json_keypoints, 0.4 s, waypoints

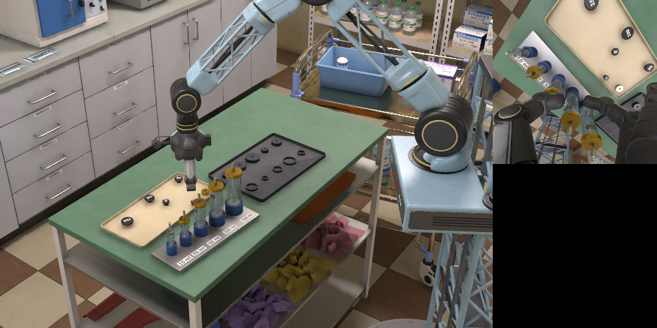R 751 -39 169, 0 0 -100, 18 -98 0, 29, tips 0 -28 157, 30 123 158, 0 24 159, -30 119 162. Camera 464 1643 1300, 6 -84 -53, -100 -7 0
{"arm": {"points": [751.3, -38.4, 289.4, 746.4, -14.4, 169.4, 755.2, -62.9, 169.5], "thumb": [0.0, -28.5, 157.5], "index": [30.3, 123.4, 158.0], "middle": [0.0, 24.2, 159.3], "ring": [-30.3, 119.0, 162.0]}}

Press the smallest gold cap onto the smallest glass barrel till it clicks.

{"arm": {"points": [741.4, -136.1, 267.0, 747.6, -112.8, 147.0, 734.6, -159.6, 147.0], "thumb": [0.0, -27.2, 158.0], "index": [30.3, 124.8, 156.7], "middle": [0.0, 24.7, 160.2], "ring": [-30.3, 121.9, 159.1]}}
